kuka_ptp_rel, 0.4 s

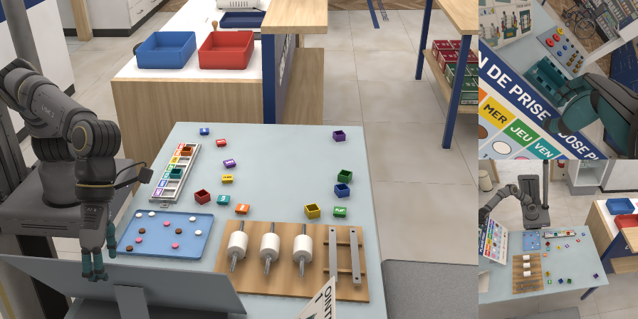R joints 82 31 48 76 -48 67 63, 358 -423 1103, 1 14 -99, -4 -99 -14, 33, tips 13 16 104, 18 63 105, 3 62 105. Torso joints 582. Base. Camera 704 -1016 1682, -15 84 -51, 99 15 -5

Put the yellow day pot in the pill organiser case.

PTP_REL {A1 -1.57, A2 1.74, A3 2.22, A4 -10.24, A5 -0.64, A6 7.87, A7 -4.53}
